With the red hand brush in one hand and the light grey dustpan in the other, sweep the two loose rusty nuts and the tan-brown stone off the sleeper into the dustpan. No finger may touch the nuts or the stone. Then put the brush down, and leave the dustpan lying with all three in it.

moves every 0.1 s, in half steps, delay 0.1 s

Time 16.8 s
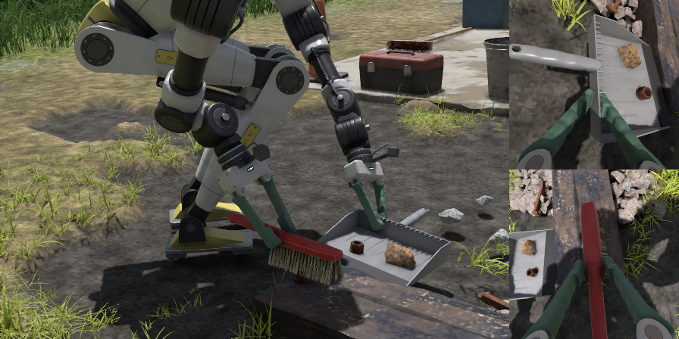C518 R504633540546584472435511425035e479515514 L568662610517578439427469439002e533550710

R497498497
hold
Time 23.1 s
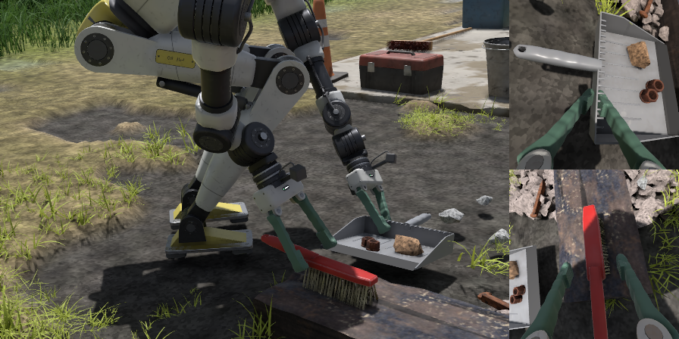C518 R521641541545585472434510426086e481517514 L575674629528574439432471432002e529553712

R494410507500500500532 L499502498504500501500
R489402509
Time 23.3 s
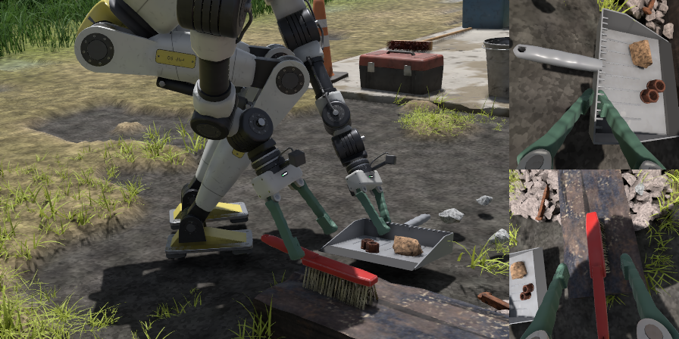C518 R521635541545585472434510426104e481515513 L575674629529575441433472432007e529553712

R488400513 L502500501
R488408513e471462492 L503492503
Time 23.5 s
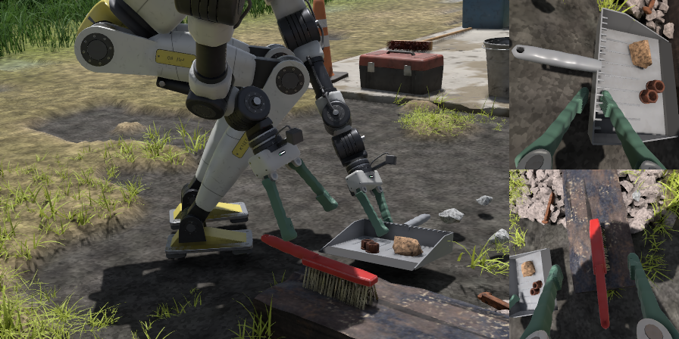C518 R520624542545585472434510426123e481509509 L575674629529576441433472431022e529552712

R491422510e456464501 L501482504500500500526
R495446505e460470502 L500468506
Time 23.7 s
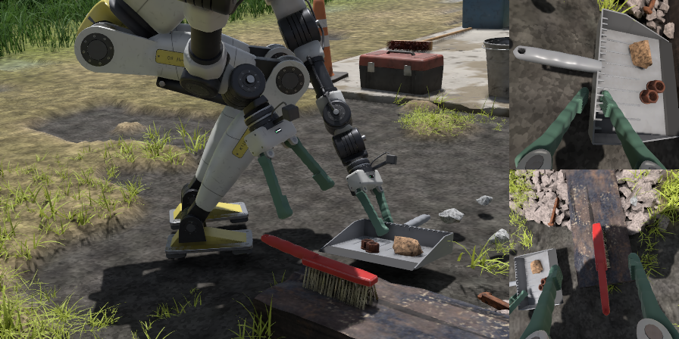C518 R518612544544585472434510426123e477502507 L576673629528576442433473431024e530553717

R497466503e468480504 L501456511500500500540
R499482502499500498500e478492506 L501444513500500500540
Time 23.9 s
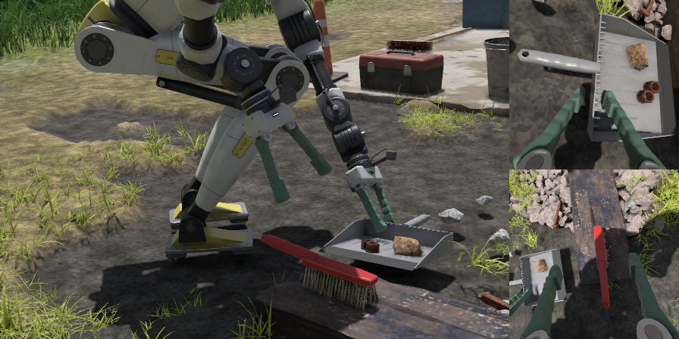C518 R518607545544585472434510426123e475501507 L575670630529576442433473431042e530554721

L498434514498500499530
R500500500 L496426515498502499540
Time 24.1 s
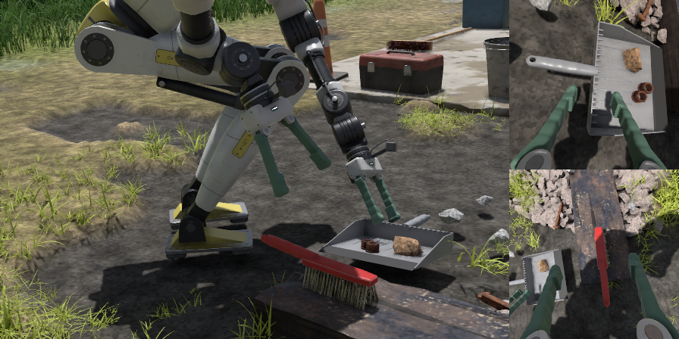C518 R518605545545585472434510426123e473500508 L575664632529576442433473431071e532555730

L490418520499502502539e502496583
L488412522e499494581
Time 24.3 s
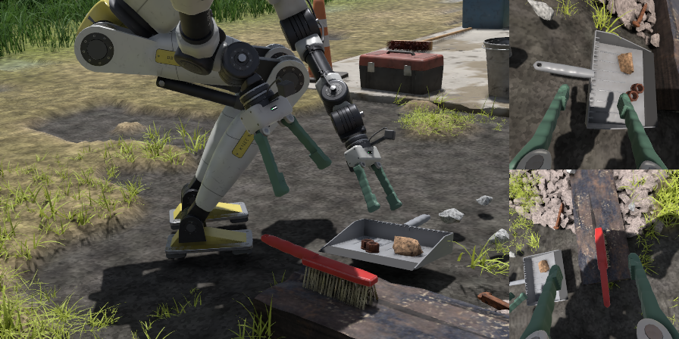C518 R518605545545584471434510426123e472500508 L575654634528576442432473431107e533554744

L488416520498500499500e500490568
L491426516
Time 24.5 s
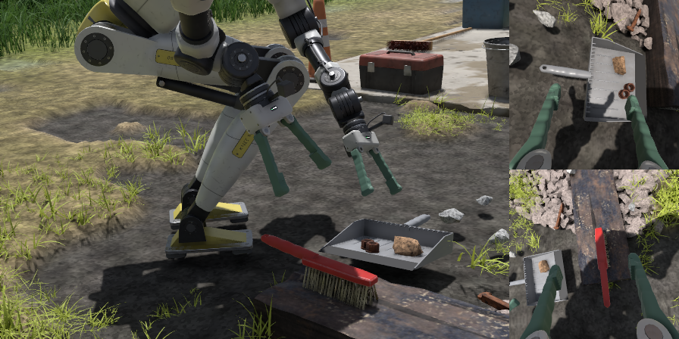C518 R518605545545584471434510426123e472500508 L573647636528577442433473431124e532554748

L491446512
L494466509
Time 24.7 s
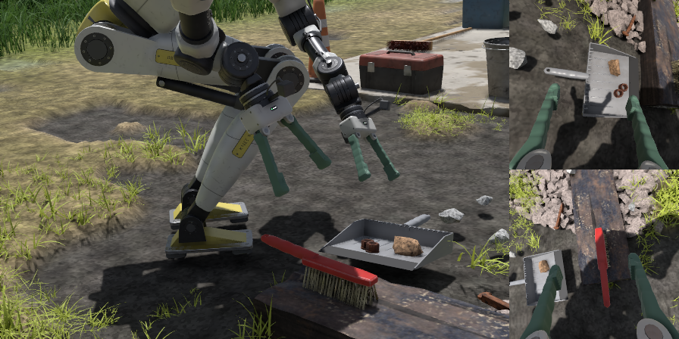C518 R518605545545584471434510426123e472500508 L572637638529576442433473431124e533552756

L497484503
L500496500
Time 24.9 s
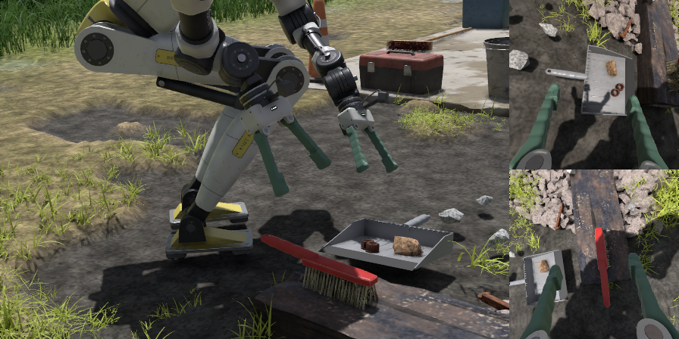C518 R518605545545584471434510426123e472500508 L572634639528576442433473431124e533552757

hold
hold
